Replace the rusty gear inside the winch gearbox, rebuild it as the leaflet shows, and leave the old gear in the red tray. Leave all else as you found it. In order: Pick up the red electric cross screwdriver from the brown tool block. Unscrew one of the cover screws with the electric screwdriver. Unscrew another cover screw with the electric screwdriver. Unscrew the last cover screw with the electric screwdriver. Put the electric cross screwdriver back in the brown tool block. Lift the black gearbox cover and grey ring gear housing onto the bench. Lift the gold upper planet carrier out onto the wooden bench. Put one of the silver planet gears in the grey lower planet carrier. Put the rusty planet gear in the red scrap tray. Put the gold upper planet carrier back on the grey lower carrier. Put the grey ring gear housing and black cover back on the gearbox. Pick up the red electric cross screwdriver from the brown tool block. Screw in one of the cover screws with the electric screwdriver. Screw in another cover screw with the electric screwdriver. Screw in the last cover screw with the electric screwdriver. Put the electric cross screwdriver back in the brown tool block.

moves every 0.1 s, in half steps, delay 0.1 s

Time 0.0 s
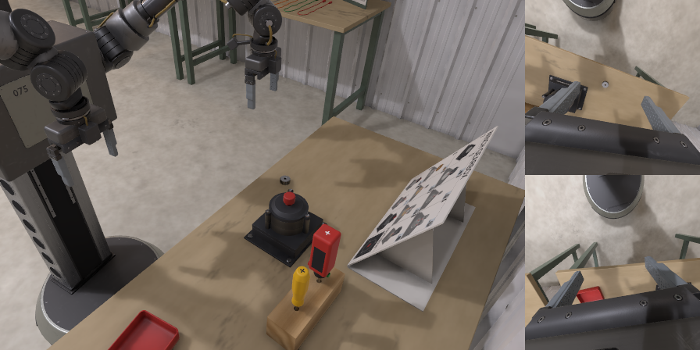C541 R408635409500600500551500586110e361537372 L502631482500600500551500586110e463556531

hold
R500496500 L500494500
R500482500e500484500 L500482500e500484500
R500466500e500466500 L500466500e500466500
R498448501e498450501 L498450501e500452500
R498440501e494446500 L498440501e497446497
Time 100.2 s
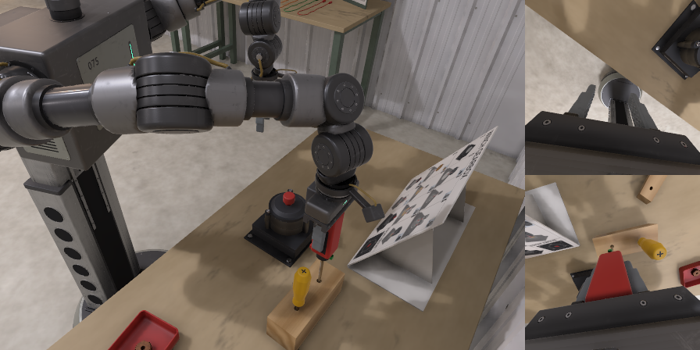C541 R531646368500600500438500421042e471564361 L502650478499600500474500403059e507561536

R500558500
R500548500
R498536501
R498516501
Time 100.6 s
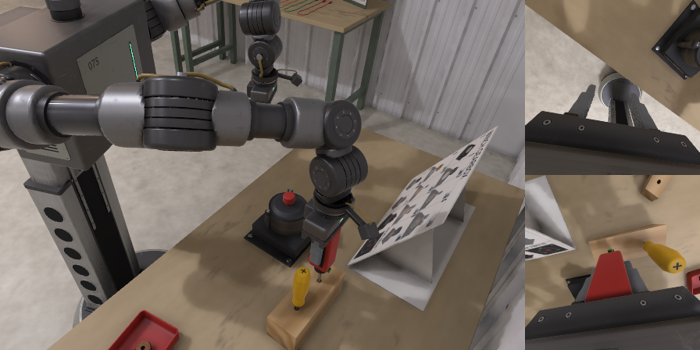C541 R532657368500600500438499421042e472571360 L502650478499600500474500403059e507561536

R498506501
hold
hold
R498502501502500499524
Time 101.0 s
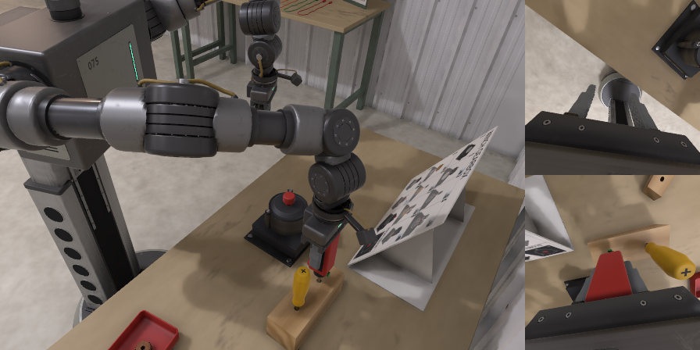C541 R532659368500600500438500421042e472573359 L502650478499600500474500403059e507561536

hold
R498500501
R498500501500500500500
hold
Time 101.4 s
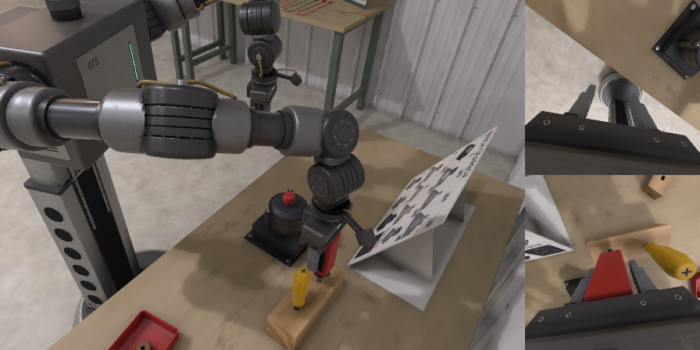C541 R531659368500600500438500421064e472573359 L502650478499600500474500403059e507561536

hold
R500488500
R500468500
R500444500
R500426500
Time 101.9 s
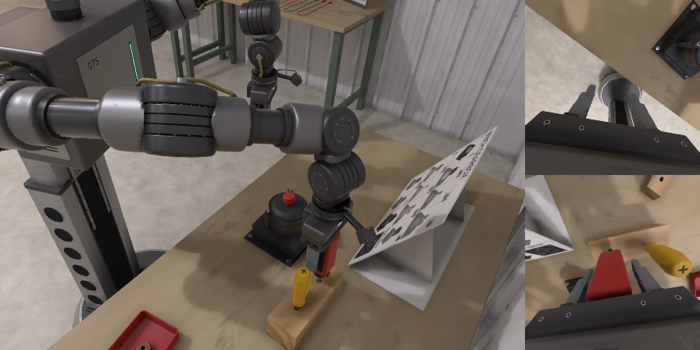C541 R531658368500600500438500421066e472571359 L502650478499600500474500403059e507561536

R500412500
R498408501
R496416500
R488426500e483444511
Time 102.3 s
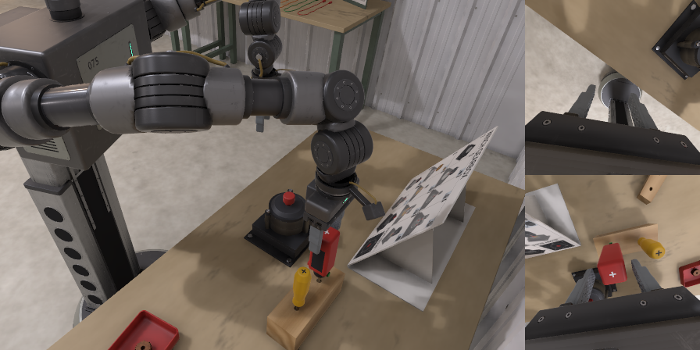C541 R532642368500600500438500421066e470562361 L502650478499600500474500403059e507561536

R474442500e472442489
R455458500
R443476500
R445486499
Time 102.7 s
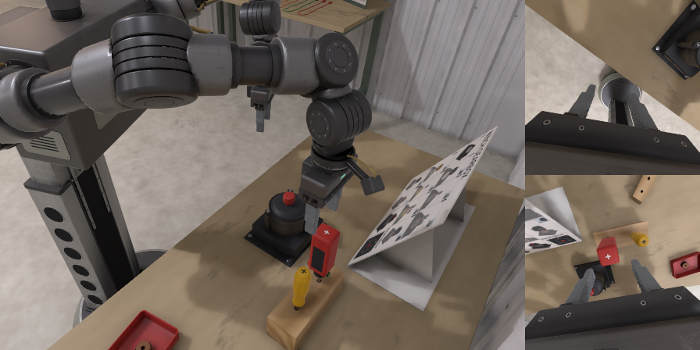C541 R527630368500600500438500421066e465552359 L502650479499600500474500403059e507561536

R460492499e470478467
R478496499
hold
hold
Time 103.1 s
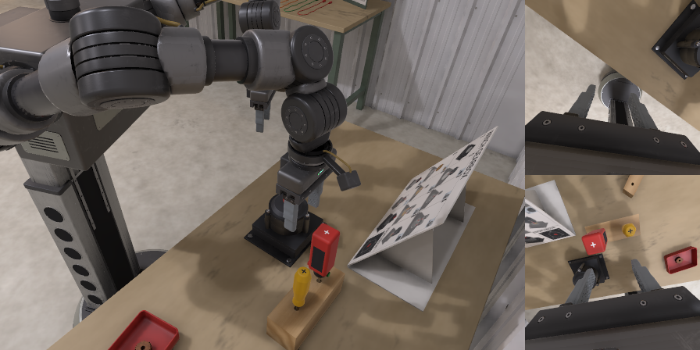C541 R519628368500600500438500421066e459547352 L502650478499600500474500403059e507561536

hold
hold
hold
R502500499
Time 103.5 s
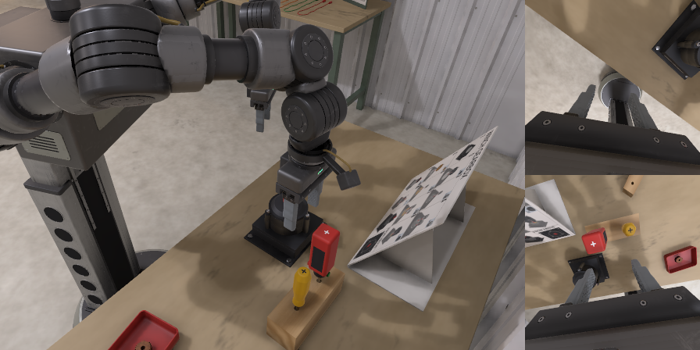C541 R519628368500600500438500421066e459547352 L502650478499600500474500403059e507561536

R502502499
hold
hold
hold
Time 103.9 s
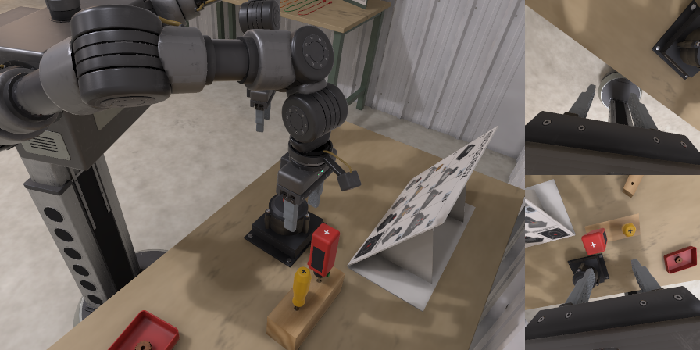C541 R519628368500600500438500421066e459548352 L502650478499600500474500403059e507561536

hold
hold
hold
hold
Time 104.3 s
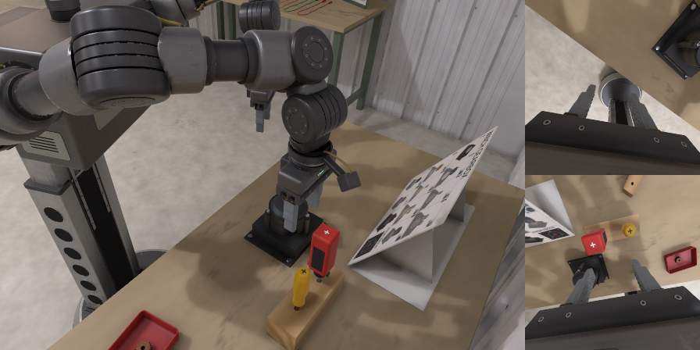C541 R519628368500600500438500421066e459548352 L502650478499600500474500403059e507561536

hold
hold
hold
hold
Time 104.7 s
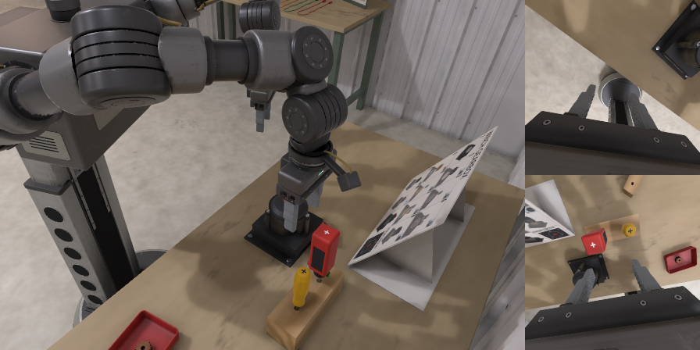C541 R519628368500600500438500421066e459548352 L502650478499600500474500403059e507561536

done
